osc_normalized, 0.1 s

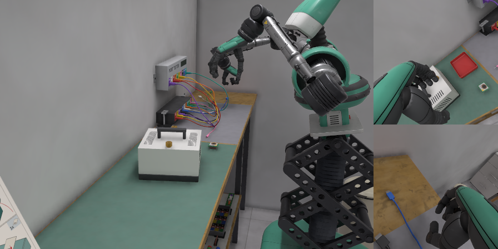R 485 -411 111, 15 -21 -97, -81 -58 0, 7, tips 18 31 106, 18 63 108, 6 43 74, -10 40 66, -21 39 59. L 373 333 307, 0 0 -100, -100 0 0, 61, tips 15 -9 125, 21 -85 126, 4 -85 125, -12 -86 122, -27 -87 110. Base. Camera 152 1617 538, 26 -92 -30, -96 -27 1

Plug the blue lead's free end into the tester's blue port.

[0.000, 0.000, 0.000, 0.000, 0.000, 0.000, 0.86, 0.000, 0.000, 0.000, 0.000, 0.000, 0.000, 0.000, 0.000, 0.000, 0.000, 0.000, 0.000, 0.000, 0.000, 0.000, 0.000, 0.000, 0.000, 0.000, 0.000, 0.000, -0.27, 0.000, 0.000, 0.000, 0.000, 0.000, 0.000, 0.000, 0.000, 0.000, 0.000, 0.000, 0.000, 0.000, 0.000, 0.000, 0.055, -0.154, -0.010]
